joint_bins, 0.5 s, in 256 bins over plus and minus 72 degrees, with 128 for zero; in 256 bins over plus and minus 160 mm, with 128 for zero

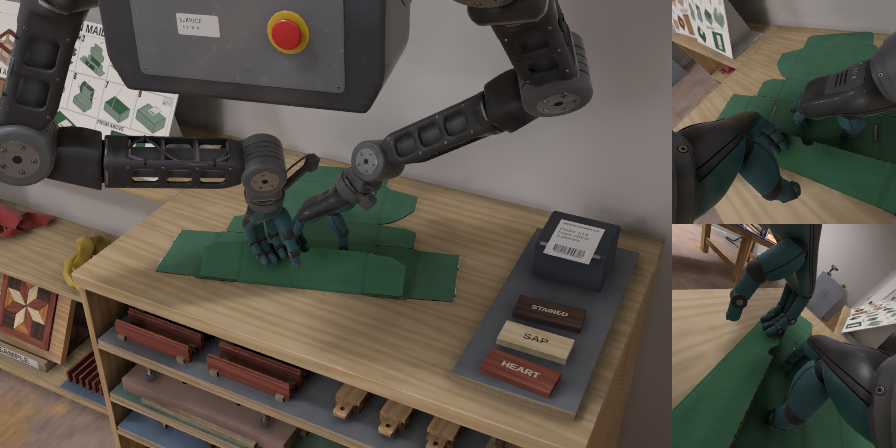R joints 46 20 -107 80 70 -21 -33, 312 44 17, 0 1 -100, -6 100 1, 63, tips 16 8 124, 21 87 126, 4 84 125, -12 86 122. L joints -11 30 -59 112 -14 -81 119, 222 76 60, -9 -37 -93, -62 -70 34, 51, tips 15 -13 124, 22 -77 125, 4 -81 126, -12 -81 122. Torso joints 716. Base. Camera -904 -357 897, 81 24 -54, 28 -96 -2

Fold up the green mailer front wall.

128 128 128 129 128 128 128 163 128 128 128 128 128 128 128 128 128 128 128 128 131 129 127 125 131 130 125 150 128 128 128 127 123 127 128 127 128 128 128 128 127 128 128 128
